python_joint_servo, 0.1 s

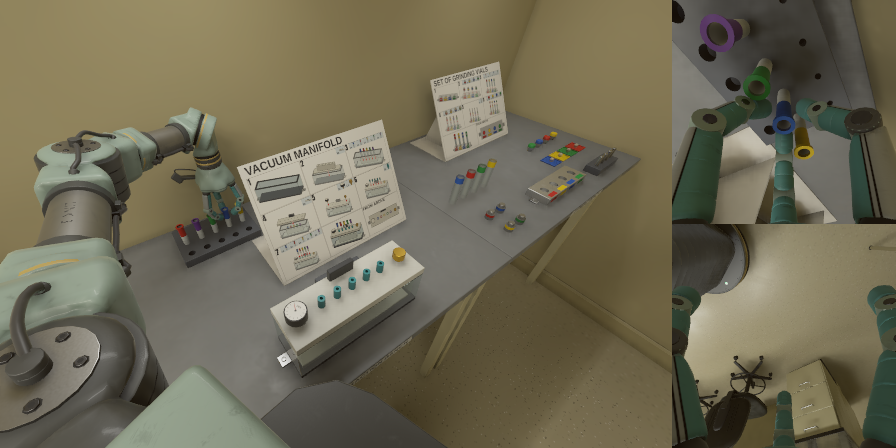R joints 163 67 -128 102 -122 152 -129, 333 -429 442, 0 0 -100, 14 -99 0, 142, tips 0 -84 145, 73 42 146, -72 42 146. L joints 81 72 -94 55 -113 93 26, 434 666 79, 0 0 -100, 32 95 0, 26, tips 0 21 146, 18 -11 146, -18 -10 147. Torso joints 420. Base. Head 35 42. Camera 93 49 612, 60 43 -68, 58 -82 0
right.servo_j([2.840, 1.162, -2.236, 1.779, -2.134, 2.652, -2.248])
right.gripper.move(0.142)
right.move_thumb(0.000, -0.084, 0.145)
right.move_index(0.073, 0.042, 0.146)
right.move_middle(-0.072, 0.042, 0.146)
left.servo_j([1.414, 1.257, -1.636, 0.959, -1.974, 1.629, 0.451])
left.gripper.move(0.026)
left.move_thumb(0.000, 0.021, 0.146)
left.move_index(0.018, -0.011, 0.146)
left.move_middle(-0.018, -0.010, 0.147)
torso.move(0.420)
base.move(0.000, 0.000, 0.000)
head.move(0.615, 0.740)

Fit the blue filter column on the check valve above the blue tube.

right.move_index(0.073, 0.042, 0.145)
right.move_middle(-0.072, 0.041, 0.146)
left.servo_j([1.413, 1.258, -1.635, 0.960, -1.973, 1.628, 0.452])
left.move_thumb(0.000, 0.019, 0.146)
left.move_index(0.017, -0.010, 0.146)
left.move_middle(-0.017, -0.010, 0.147)
head.move(0.616, 0.740)
